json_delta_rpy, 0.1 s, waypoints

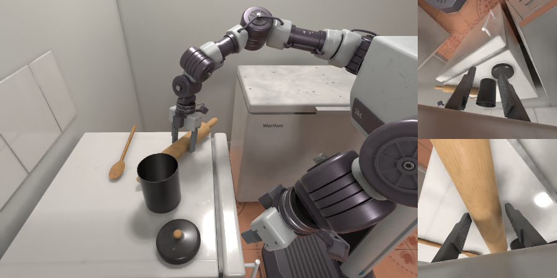R 657 -133 26, 10 14 -99, -79 61 0, 72. L 484 266 152, 25 -32 -91, 78 62 0, 46. Camera 586 499 563, -3 -78 -63, -100 3 1

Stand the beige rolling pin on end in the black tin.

{"right": {"position": {"x": 0.1, "y": 2.2, "z": -10.0}, "rotation": {"roll": 0.2, "pitch": -0.2, "yaw": -0.1}, "grip": 0.17}, "left": {"position": {"x": -0.4, "y": 0.2, "z": 0.2}, "rotation": {"roll": 0.1, "pitch": -0.2, "yaw": 0.1}}}
